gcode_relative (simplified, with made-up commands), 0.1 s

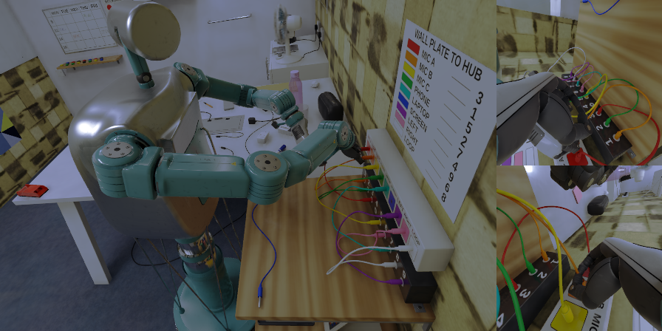R 632 91 169, 64 -8 -76, -1 99 -11, 0, tips 19 38 105, 19 51 107, 7 45 62. L 500 115 183, 64 9 -76, 0 99 12, 8, tips 18 -31 106, 18 -63 108, 6 -44 74. Base. Camera 407 -685 778, -15 78 -60, 99 8 -15

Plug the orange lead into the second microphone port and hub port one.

T1 G91 G1 X1.1 Y1.2 Z-0.1
T2 G91 G1 X0.0 Y0.0 Z0.0 A0.0 B0.0 C0.0 S8.0
